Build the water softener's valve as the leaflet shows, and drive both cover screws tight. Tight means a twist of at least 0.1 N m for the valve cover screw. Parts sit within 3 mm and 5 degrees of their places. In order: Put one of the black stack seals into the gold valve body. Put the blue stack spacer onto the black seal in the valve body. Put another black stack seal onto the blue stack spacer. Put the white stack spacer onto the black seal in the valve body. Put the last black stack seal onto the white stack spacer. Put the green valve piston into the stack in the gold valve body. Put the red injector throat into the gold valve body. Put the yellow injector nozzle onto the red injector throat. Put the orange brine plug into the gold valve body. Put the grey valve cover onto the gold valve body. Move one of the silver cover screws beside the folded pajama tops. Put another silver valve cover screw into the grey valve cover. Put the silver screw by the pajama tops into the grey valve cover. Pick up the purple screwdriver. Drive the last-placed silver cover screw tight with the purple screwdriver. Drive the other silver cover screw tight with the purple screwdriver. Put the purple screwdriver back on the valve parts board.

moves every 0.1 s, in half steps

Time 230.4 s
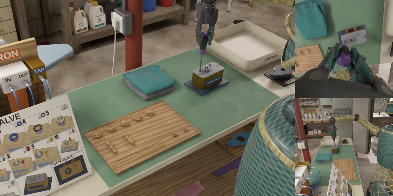C537 R561693618499600497600501502031e678642591

R502518500498608500500
R502518500498606500500
R502518498498604500500e507490493
R500518498498604500500e505488492
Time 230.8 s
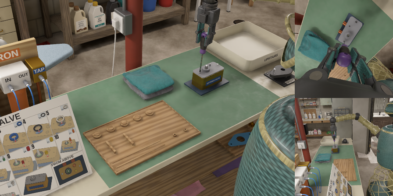C537 R562693618496600499573502431031e680638589

R500518498498604500500e503484492
R500518498498604500500e499480490
R500518498498586500500e499484492
R500518498496546500500
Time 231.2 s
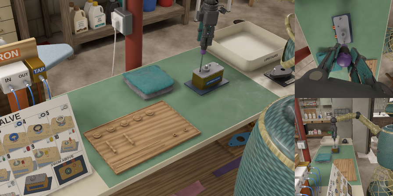C537 R562693618496600502516502401031e680634586

hold
R500518500496502500500
hold
R498514500496498500500
R498506500496494500500
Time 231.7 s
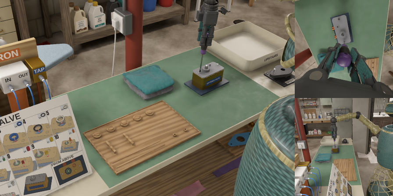C537 R562693618496600501514502401031e680633586

R500500500496474500500
R500498500498436500500
R500498500498406500500
R498498502498396500500e494528516
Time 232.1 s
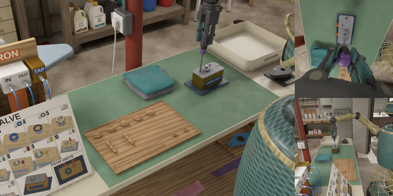C537 R562693618496600499554501416031e680636588

R496498502498396500500
R496498502500394500500
R496496500500394500500
R496496500500396500500e489522513
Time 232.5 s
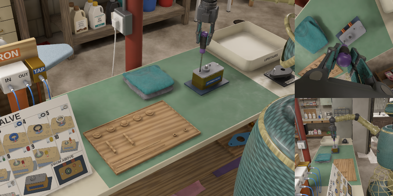C537 R561693619498600496597501477031e678640590

R498496502500396498500
R498500500500396500500
R496498498500396500500
R496496498500394500500e491518511
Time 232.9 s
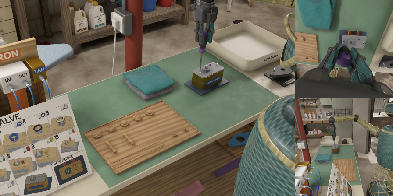C537 R561692619501600496585501552031e676644592

R496496498500394500500
R498498498498394500500
R498496498498396500500
R498496496500396500500
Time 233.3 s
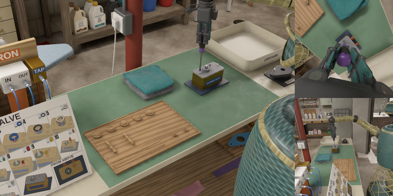C537 R561692619503600498524501597031e675647594

R498498496500396500500e499518506
R500498498500396500500
R500498498500394500500
R500496498500394500500
